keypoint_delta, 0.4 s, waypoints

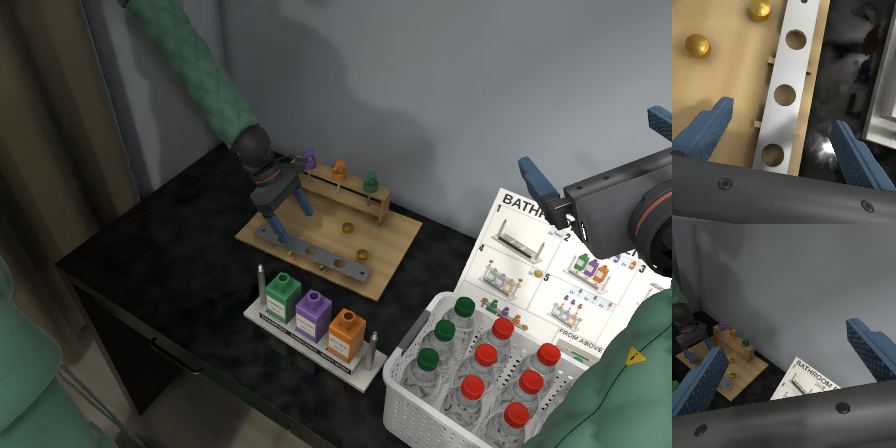R 252 267 381, -3 21 98, 89 -43 12, 110. L -49 805 803, 48 84 -26, -46 -1 -89, 90. Base. Camera 896, 3 71 71, 100 -5 0

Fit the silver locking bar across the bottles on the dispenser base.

R501500500499500500499500501 L516527489514502527486502478 B500500500
